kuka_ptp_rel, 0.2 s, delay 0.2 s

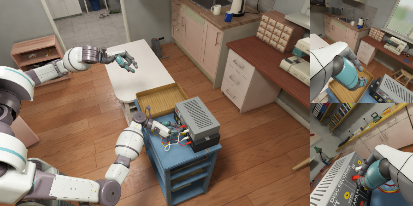R joints 44 6 -57 81 -41 -92 164, 790 8 128, 93 4 -36, 3 -100 -3, 0, tips 20 47 153, 25 72 155, 9 55 80. L joints 41 59 -19 135 33 -86 112, 629 290 440, 57 -47 -68, -64 -77 0, 9, tips 21 -38 153, 23 -79 155, 9 -55 93. Torso joints 555. Base. Camera 455 -670 1113, 20 68 -71, 93 -35 -7

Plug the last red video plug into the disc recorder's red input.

R: PTP_REL {A1 0.26, A2 -0.28, A3 0.28, A4 -0.49, A5 0.42, A6 0.12, A7 -0.43}
R: GRIP(0.1)
L: PTP_REL {A1 0.05, A2 -0.05, A3 -0.06, A4 -0.06, A5 -0.03, A6 -0.01, A7 -0.03}
L: GRIP(9.3)
